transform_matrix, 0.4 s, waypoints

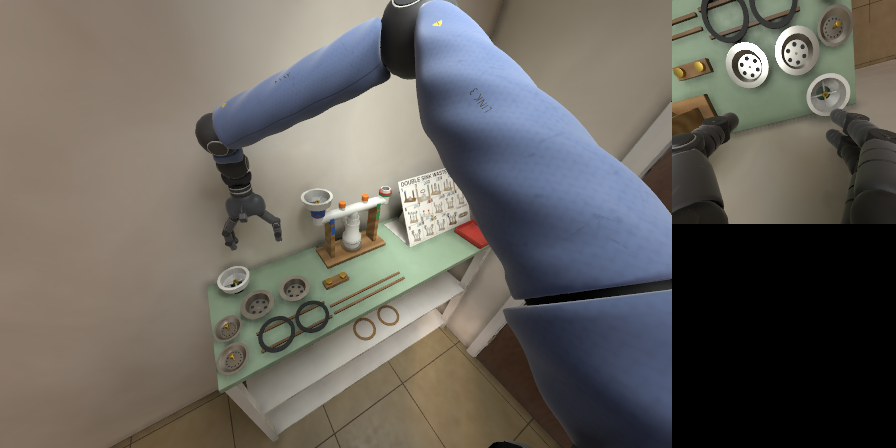R 728 177 218, 0 0 -100, -5 100 0, 120, tips 0 -72 176, 15 71 178, -15 71 178. Base. Head -8 38. Camera 143 -13 719, 78 -10 -62, -13 -99 0
matrix: -0.999 -0.047 -0.002 0.728 -0.047 0.999 -0.005 0.177 0.002 -0.005 -1.000 0.218; gripper: 0.120; thumb: 0.000 -0.072 0.176; index: 0.015 0.071 0.178; middle: -0.015 0.071 0.178
base: 0.000 0.000 0.000
head: -0.134 0.663

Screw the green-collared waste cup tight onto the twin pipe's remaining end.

matrix: -0.938 -0.347 0.009 0.708 -0.347 0.938 0.002 0.288 -0.009 -0.001 -1.000 0.112; index: 0.015 0.070 0.178
head: -0.132 0.663
